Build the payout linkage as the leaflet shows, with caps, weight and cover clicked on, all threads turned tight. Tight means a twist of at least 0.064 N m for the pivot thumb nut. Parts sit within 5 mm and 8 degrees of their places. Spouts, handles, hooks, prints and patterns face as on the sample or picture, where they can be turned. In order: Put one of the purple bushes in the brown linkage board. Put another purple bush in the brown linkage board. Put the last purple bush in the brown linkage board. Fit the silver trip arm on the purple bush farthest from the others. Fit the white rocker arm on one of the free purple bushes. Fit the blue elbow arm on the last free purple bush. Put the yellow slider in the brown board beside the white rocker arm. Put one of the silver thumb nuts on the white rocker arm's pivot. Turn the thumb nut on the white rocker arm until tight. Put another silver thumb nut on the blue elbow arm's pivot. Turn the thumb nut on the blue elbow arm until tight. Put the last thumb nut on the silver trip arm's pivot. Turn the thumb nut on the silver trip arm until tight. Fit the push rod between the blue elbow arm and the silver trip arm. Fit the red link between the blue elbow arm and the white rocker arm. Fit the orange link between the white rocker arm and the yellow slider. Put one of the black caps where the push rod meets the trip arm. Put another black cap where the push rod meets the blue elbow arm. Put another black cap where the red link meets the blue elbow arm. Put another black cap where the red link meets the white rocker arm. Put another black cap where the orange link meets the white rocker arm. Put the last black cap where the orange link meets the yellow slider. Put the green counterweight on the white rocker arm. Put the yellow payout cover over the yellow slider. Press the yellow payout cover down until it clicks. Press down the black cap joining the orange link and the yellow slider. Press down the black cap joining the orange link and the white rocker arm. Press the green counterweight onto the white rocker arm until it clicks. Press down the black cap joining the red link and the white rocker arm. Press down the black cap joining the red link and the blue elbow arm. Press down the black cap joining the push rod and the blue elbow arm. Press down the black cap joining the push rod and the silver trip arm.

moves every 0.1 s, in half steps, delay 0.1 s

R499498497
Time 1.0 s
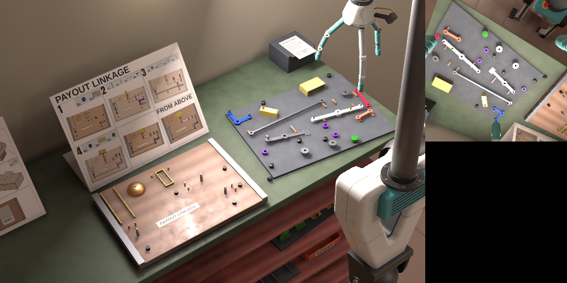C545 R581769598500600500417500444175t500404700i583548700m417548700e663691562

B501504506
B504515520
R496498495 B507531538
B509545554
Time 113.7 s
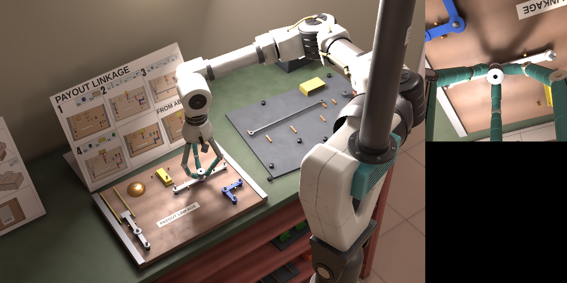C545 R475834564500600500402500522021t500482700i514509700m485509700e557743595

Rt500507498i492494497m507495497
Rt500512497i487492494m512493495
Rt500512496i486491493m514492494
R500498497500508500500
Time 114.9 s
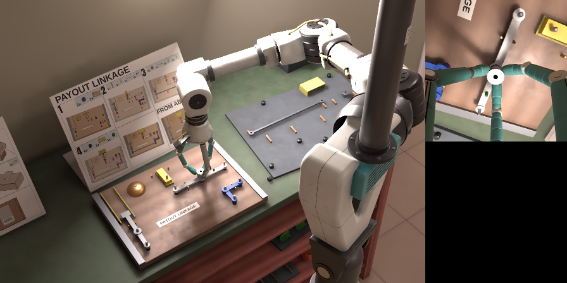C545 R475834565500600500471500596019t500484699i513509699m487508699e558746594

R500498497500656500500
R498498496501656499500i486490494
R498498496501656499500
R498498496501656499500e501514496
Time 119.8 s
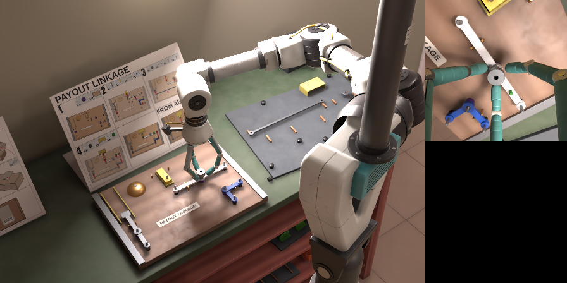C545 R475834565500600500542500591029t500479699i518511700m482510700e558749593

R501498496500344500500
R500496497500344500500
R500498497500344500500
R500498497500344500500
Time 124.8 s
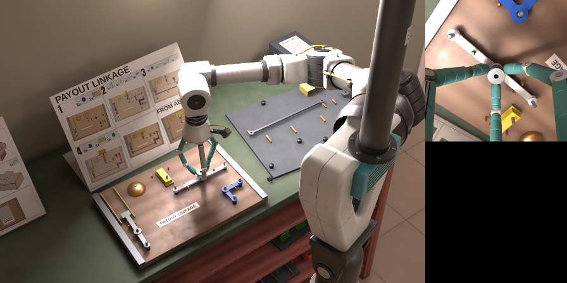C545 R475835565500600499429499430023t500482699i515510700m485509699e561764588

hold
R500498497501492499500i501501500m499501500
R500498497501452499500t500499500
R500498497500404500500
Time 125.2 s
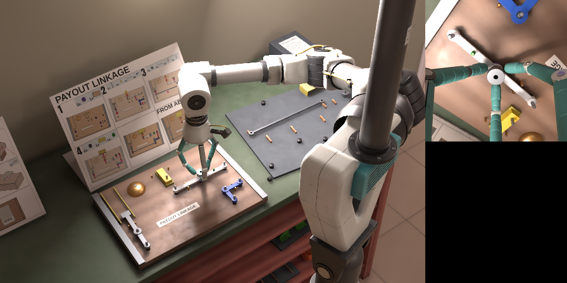C545 R475835564500600499430500428027t500480699i517511700m483510700e561764588

R500498497500366500500i501500499
R501496499500350500500
R500498497501344501500
R500496497500344500500
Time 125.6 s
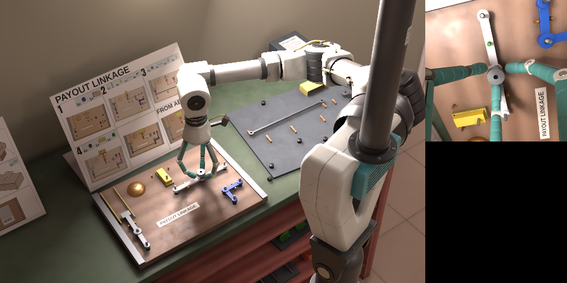C545 R475835564501600500484500401029t500479699i518511699m482510700e560761590

R500498497499344501500
R499496499500344500500
R501498499500344500500
R500498497500344500500
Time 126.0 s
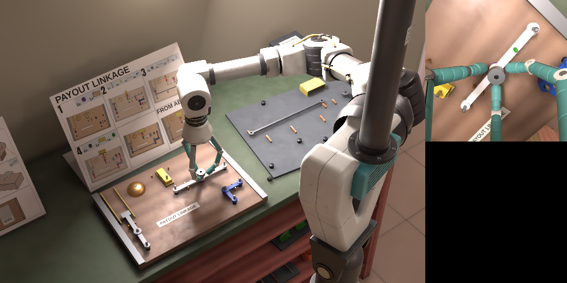C545 R475835564500600500574500433029t500479699i518511699m482510700e559756591

R501498496500344500500
R500498497500344500500
R500498497500344500500
R500498497500344500500
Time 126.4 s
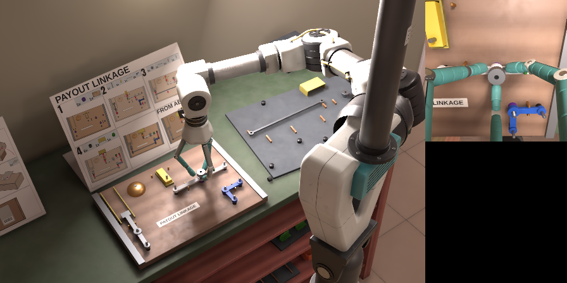C545 R475835564500600500599500515029t500479699i518511699m482510700e559753592

R500496497499344501500
R501498496499344501500
R501496499500344500500
R500498497500344500500
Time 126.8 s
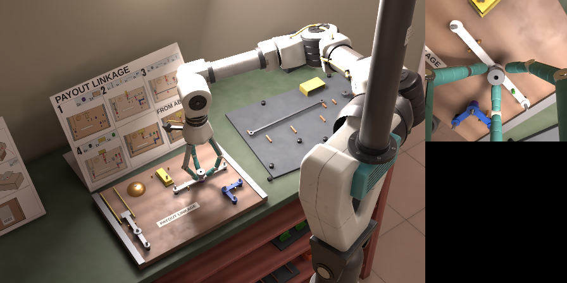C545 R475835565500600500551500586029t500479699i518511699m482510700e558749593

R500498497500344500500
R500498497500344500500
R500498497500344500500
R500498497500344500500
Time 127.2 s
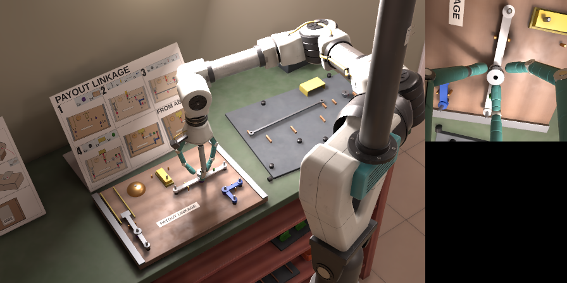C545 R475835565500600500466500594029t500479699i518511699m482510700e558747594

R500496497500344500500
R500496497500352500500t500503500i499499500m502498500
R501498496500394500500t500505500i497498500m504497500
R500498497500442500500t500505500m504497500
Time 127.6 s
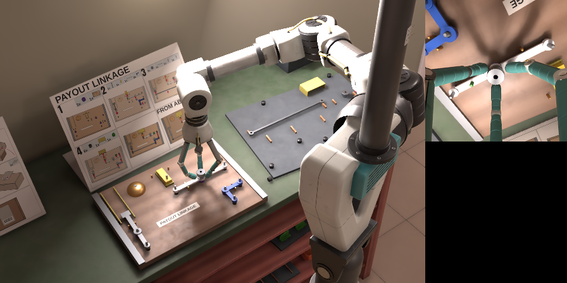C545 R475835565500600500410500544028t500480699i518511699m483510700e557744594

R500498497t500499500i497498500m505498500
Rt500499500i497498501m501500500
Ri497498501
Rt500502500i499500500m503498499
Rt500508497i491495496m511494496
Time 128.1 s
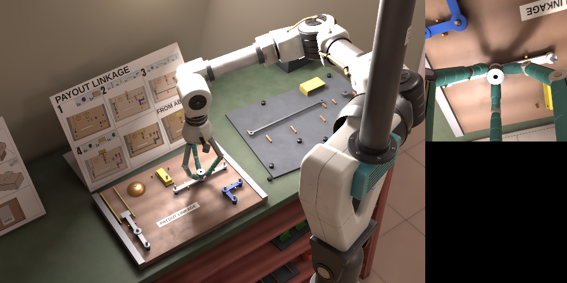C545 R475835565500600500402500520022t500481700i515508700m485508700e557743594

Rt500513495i485492493m518490493
Rt500512496
R500498497500508500500
R500496497500548500500t500510497
R500496497500594500500i487493495
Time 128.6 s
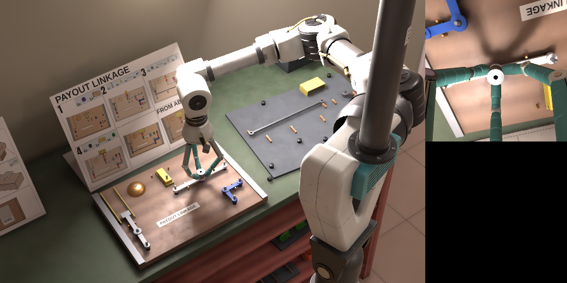C545 R475835564500600500402500521019t500483699i513507699m486508700e557743594

R500496497500630500500e506506500
R500498497500646500500
R500498497500652500500t500512497i484493494m518489493
R500498497500654500500t500514496i482492493m520488492
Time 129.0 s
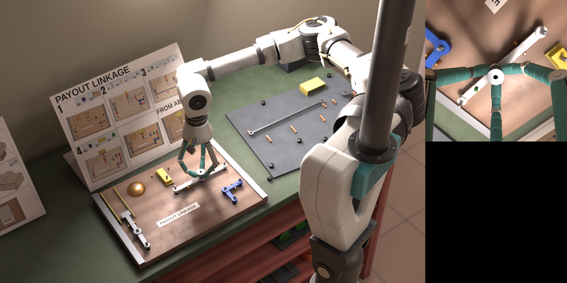C545 R475835565500600500424500565019t500483699i514507699m487508700e557745594

R500498497501654499500t500515495i480491492m522487490
R500498497501652499500
R500498497500652500500
R500496497501652501500
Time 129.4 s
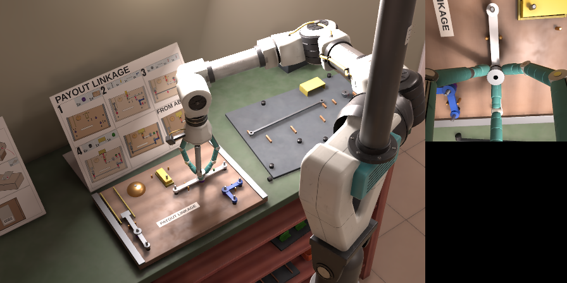C545 R475835565500600500512500599018t500484699i513507699m487508699e558747594

R500496497501654501500
R500498497500654500500
R500498497500654500500
R500498497500654500500
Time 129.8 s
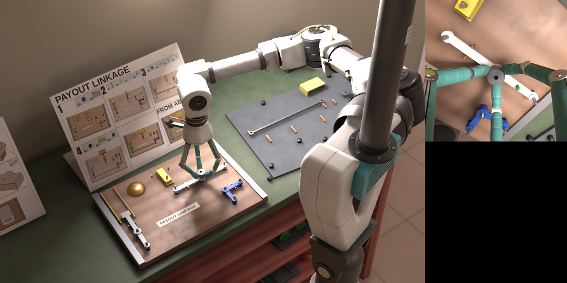C545 R475835565500600500583500555018t500484698i513507699m487508699e559750593

R500498497501654499500
R500498497501648499500
R500498497500622500500i479491492
R500496497500594500500
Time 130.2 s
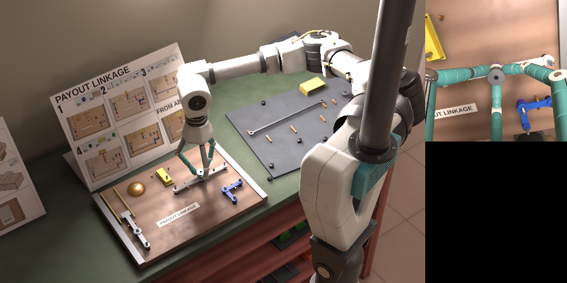C545 R475835565500600500596500472018t500484698i513507699m487508699e559754592

R500496497500572500500
R498496496500562500500
R498498496500560500500t500509498i485496495m516489494
R500498497501558501500
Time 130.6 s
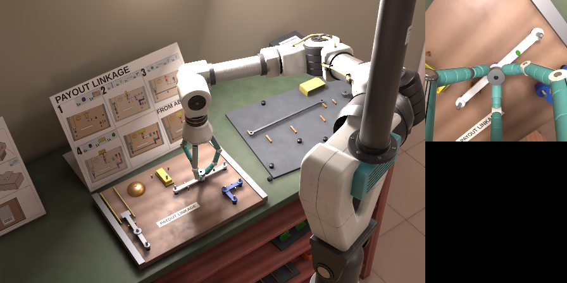C545 R475835565500600500575500433018t500484698i513507699m487508699e560756591

R500498497500558500500t500510497i482494494m518487492
R500498497501558499500t500512496i480493493m520486491
R500498497501558499500t500514495i478492492m522485490
R498498496501558499500t500512496i480493493m520486491e500502500
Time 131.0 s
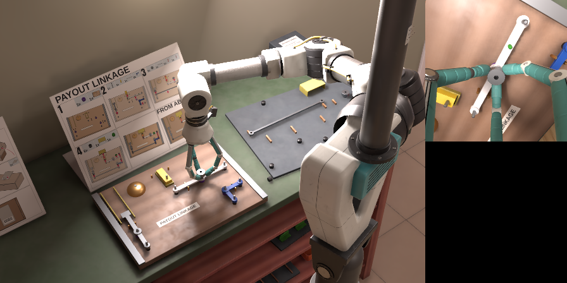C545 R475835565500600500549500413019t500484699i514508699m487508700e560758591

R500496497500558500500t500508497i484496495m516488493
R500496497500558500500t500509497i483496494m517488492
R500496497500558500500t500511496i480495493m518486492
R500498497500558500500t500513496i478494492m520485491
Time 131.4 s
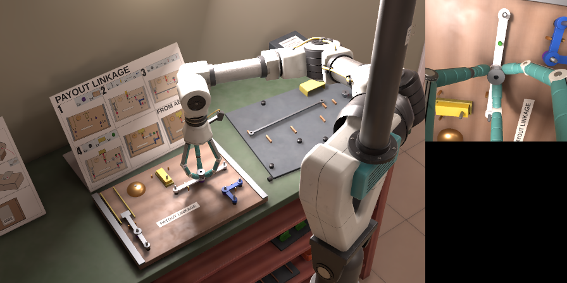C545 R475835564500600500513500401019t500484699i514507699m488509699e560759590

R500498497501558501500t500514496i476495492m521483490
R500498497501558501500i475497492m519482490
R500496497500548500500i475499492m518480490
R501498499500536500500i477494491m516480490
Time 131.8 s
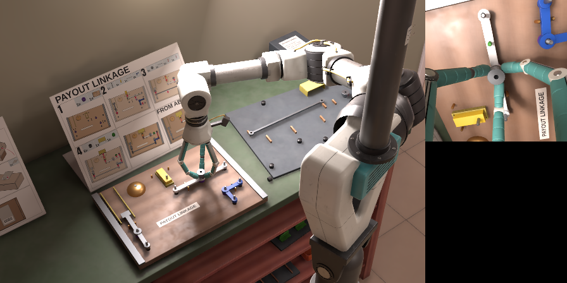C545 R475835564500600500481500402018t500484699i513508699m491511699e560760590

R500498497500500500500i478492491m514479491
hold
Rt501515495m512478492
hold
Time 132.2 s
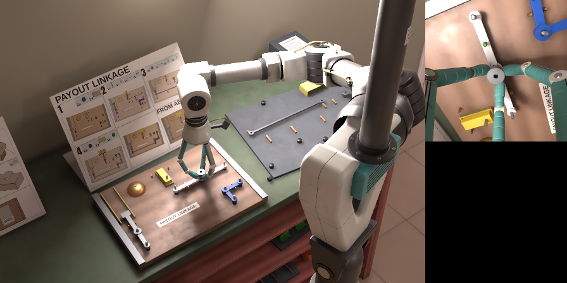C545 R475835564500600500472500404017t500484699i513509699m492511699e560761589

Rt501515495i479492492m512477491
Rt501515495i480492493m514481492
Rt500507498i490496497m506490497
Rt500501500i500501500m500501500
Rt500499500i501501500m499500500
Rt500498500m498500500
Rt500498500i501501500m498500500
Rt500497500i502501500m497500500
Rt500499500
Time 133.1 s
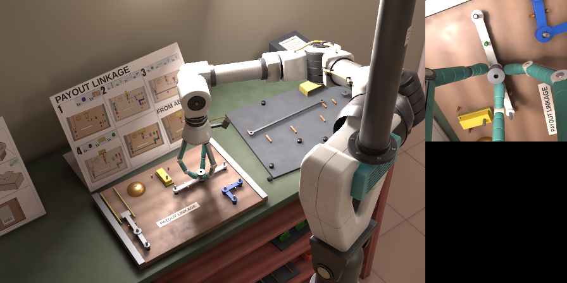C545 R475835564500600500474500404023t500481699i515510699m489512699e560761590

Rm496501500
Ri501500500m496500500
Rt500499500i502500500m496499500
R500484497
R501464499m498499500
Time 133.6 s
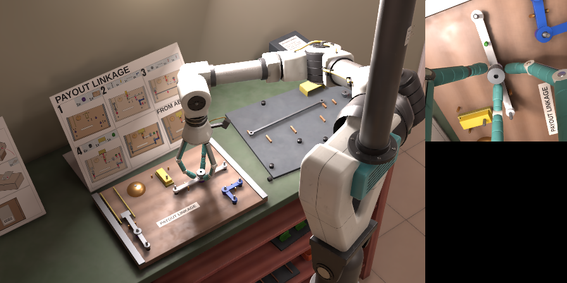C545 R475835564500600500474500404028t500480699i517511700m484512699e560761590

R517442502500492500500
R543432510500478500500t500499500i501500500m498500500
R580440523500460500500t500497500i502501500m498501500
R614458536500446500500t500498500m498501500
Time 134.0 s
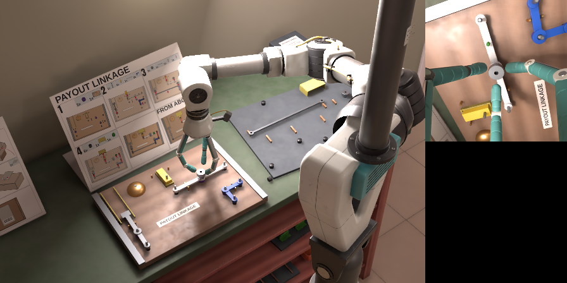C545 R477828565500600500477500403030t500478699i519511700m481511699e562758591

R639478546500434500500
R650492548500426500500
R654496549500418500500
R654498547500410500500
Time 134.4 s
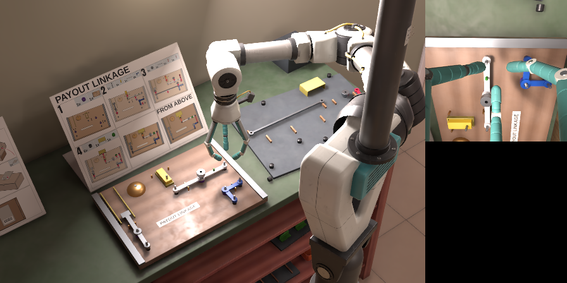C545 R497823572499600500511500401034t500476699i520512700m480512699e583752597

R654498547501404499500
R653498548501400499500
R653498548501400499500
R654496549500398500500
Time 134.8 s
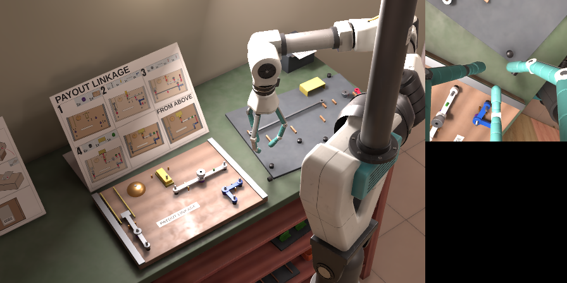C545 R523823581499600500560501420035t500476699i520512700m480512699e610743596

R654498549500398500500
R654500549501400499500
R647508545501404499500
R638518543501408499500
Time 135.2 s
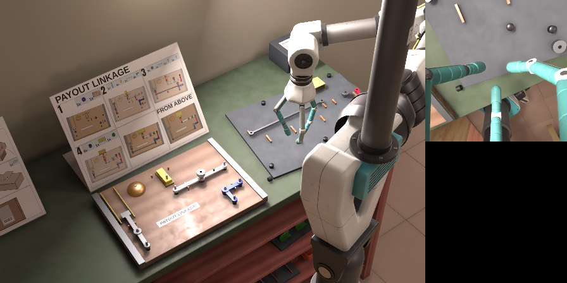C545 R548823589499600500594501465035t500476699i520512700m480512699e635729587

R618532538500416500500
R594544531500422500500
R564548519500432500500
R537546510501442499500
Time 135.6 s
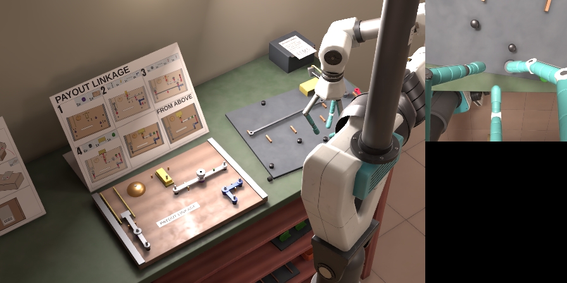C545 R569828596499600500599501513035t500476699i520512700m480512699e648718578

R517534502501458499500
R506520500
R501506499500490500500
R500500497
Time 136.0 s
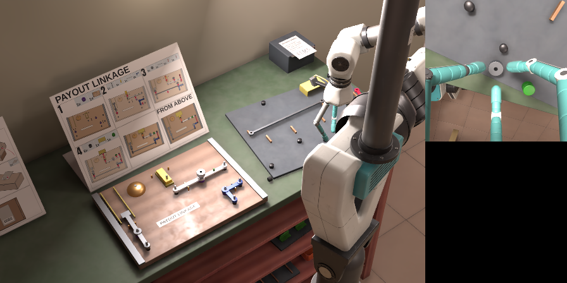C545 R574835598500600500592500540035t500476699i520512700m479512699e649718577

hold
hold
R497510494
R498520493501500499500
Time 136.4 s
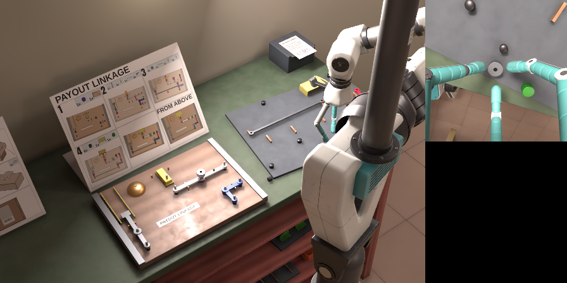C545 R574835598500600499591500541035t500476699i520512700m479512699e649718578

R498530493
R498530496
R500526497
R500520497
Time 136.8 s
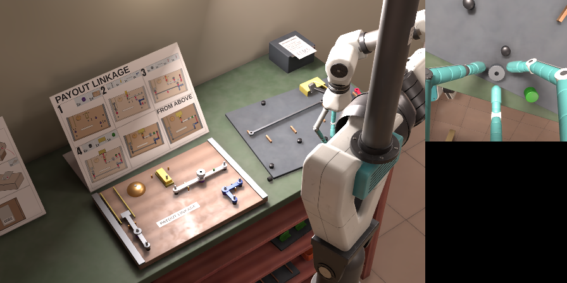C545 R574840598500600500591500541035t500476699i520512700m479512699e647720579

hold
hold
hold
Rt500502500i498498500m502499500
Rt500504500i496497500m504497500
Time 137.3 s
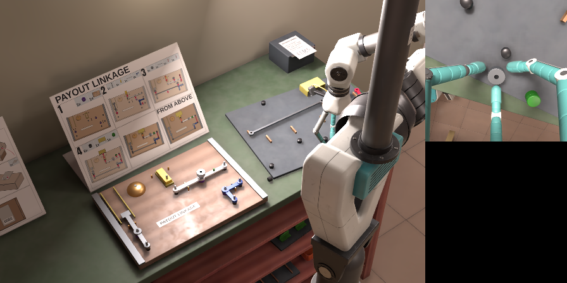C545 R574842598500600500591500541034t500476699i520512700m480512699e646721580

Rt500504500i496497500
Rt500504500i495498500m504498500
Rt500504500i495498500m504498500
Rt500504500i495497500m504498500
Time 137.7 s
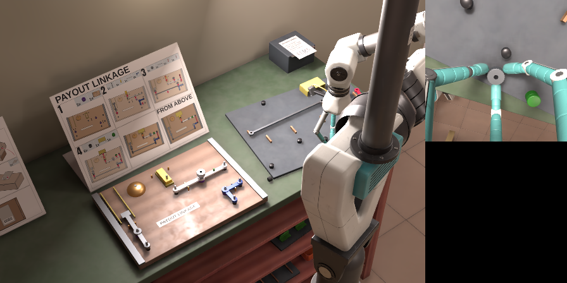C545 R574842598500600500591500541023t500482699i515509700m484509699e646721580

Rt500499500i499499500m501500500
Rt500504499i494496498m506497498
Rt500508497i489494495m511494496
Rt500511496i485492494m514492494
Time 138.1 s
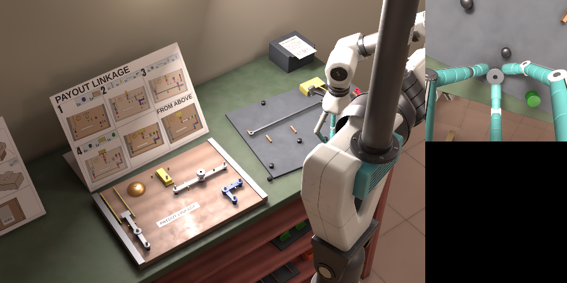C545 R574842598500600500591500541020t500483699i514507700m485509700e646721580

hold
Ri487493495m514492495
hold
hold
R500478497
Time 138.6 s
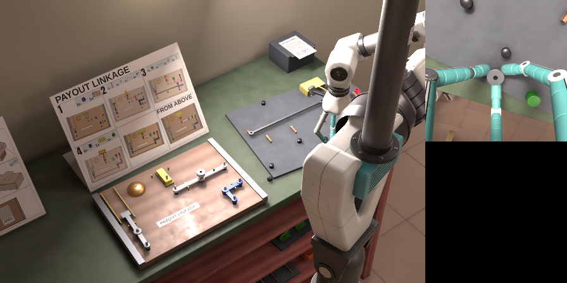C545 R574842598500600500591500541018t500484698i513507699m486509699e646721580

R498456496500496500500
R488428492501482501500
R473414482500464500500
R441416463500442500500
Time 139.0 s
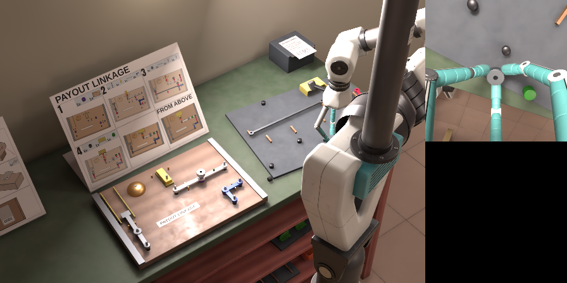C545 R573835597500600500589500545018t500484698i513507699m486509699e648719578

R412428447500428500500i486494495m514491495
R386450434500414500500
R375470426500404500500
R369484423500394500500e403580559
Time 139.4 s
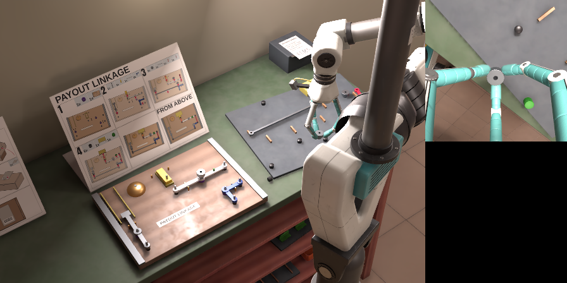C545 R559824589500600500563500577019t500484698i512508699m485508699e644722581

R368492422500386500500e387578558
R368496422500382500500e376568556
R368498422500378500500e364566548
R368498422500376500500
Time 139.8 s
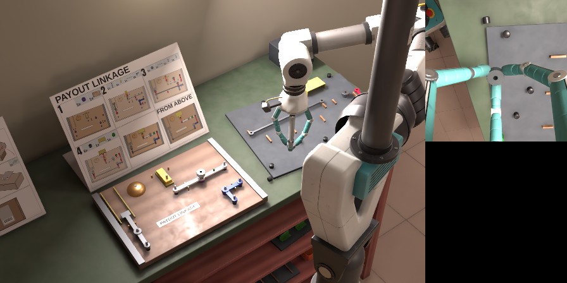C545 R540823579500600500513500599019t500485698i512508699m485508699e626735591

R368498422500376500500
R368496422500378500500
R369498423500380503500
R378500426500386503500
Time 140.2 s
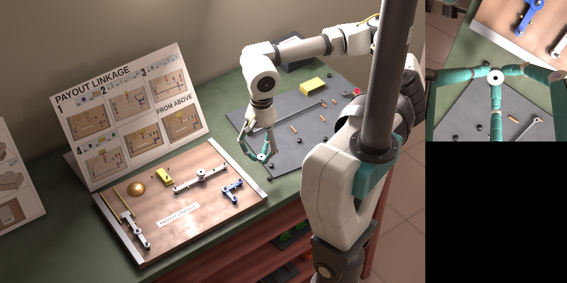C545 R515823565500600500438500579019t500485698i512508699m485508699e600746597

R388506432500392503500
R408516443501402501500
R425526454501410501500t500508498m515492494
R451532467500422500500
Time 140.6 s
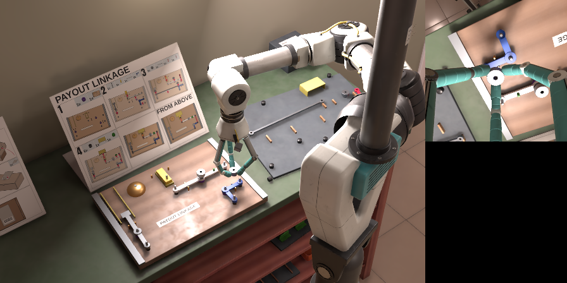C545 R497825554500600500404500529019t500484698i512508699m485508699e577750597

R471532481500436500500
R487522490500458500500
hold
hold
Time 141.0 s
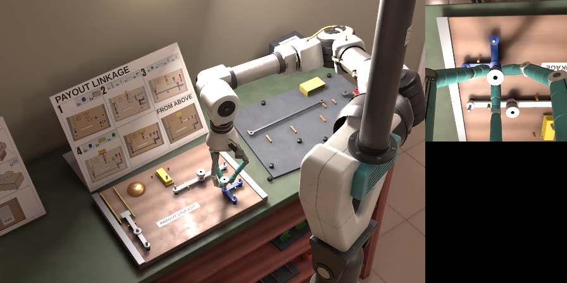C545 R492830551500600500400500495019t500484699i512508699m485508699e569752595

hold
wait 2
R503500497
R504502496
R504508496
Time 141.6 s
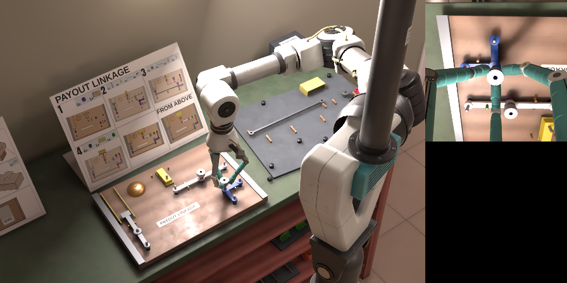C545 R492830551500600500400500494019t500484699i512508699m485508699e569752595

R501510496
R501512496
R500512497
R500510497
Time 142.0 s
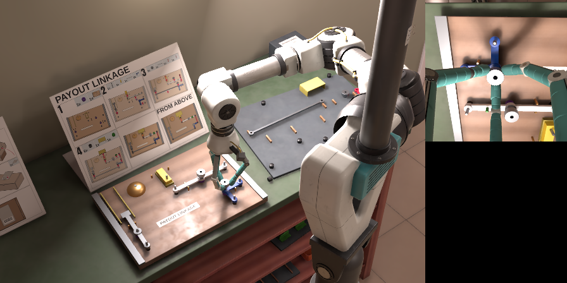C545 R492832551500600500400500494019t500484699i512508699m485508699e569753595

hold
hold
hold
hold
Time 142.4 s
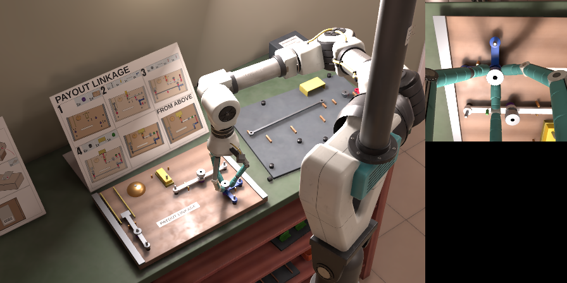C545 R492834551500600500400500494019t500484699i512507699m485508699e569754594

R500498497500548500500
R498498496503598500500
R498498496501638499500
R497498497501652499500
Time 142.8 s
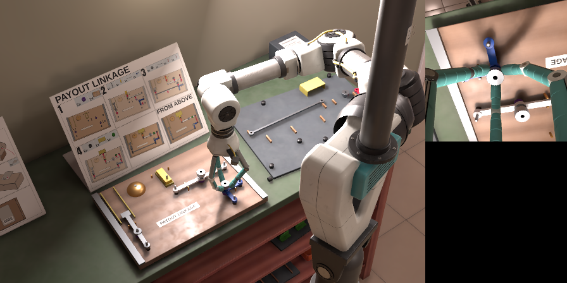C545 R492834551500600500401500515019t500484699i512507699m485508699e569755594

R497498497500656500500
R499498499500656500500
R499498499501656501500
R499498499500656500500
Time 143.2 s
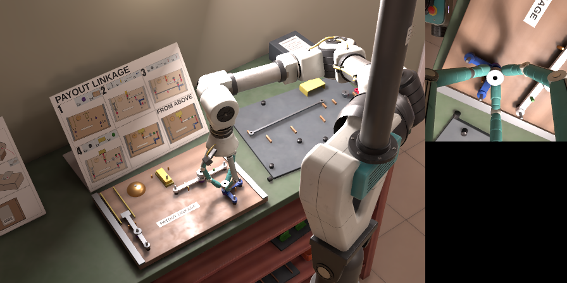C545 R492834551501600500447500585019t500484699i512507699m485508699e570759592

R499498499500656500500
R500498500500656500500
R500498500500656500500
R501498499501656499500
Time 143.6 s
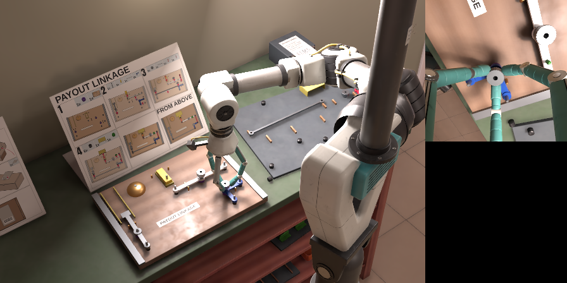C545 R492834552500600499542501591019t500485699i512508699m485509699e571764590

R501498499501656499500
R501498499501656499500
R501498499501656501500
R503498497501656501500e515544476
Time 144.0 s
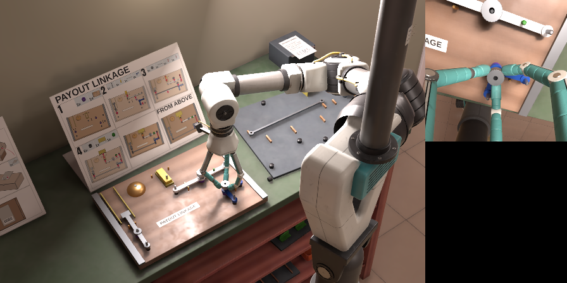C545 R492834552501600499594500535018t500485699i512508699m485509699e573770588

R501498496500656500500
R501498496500656500500e509524484
R501498496501656499500t499507498i487494495m516492494e505508494
R501498496501656499500e504498501
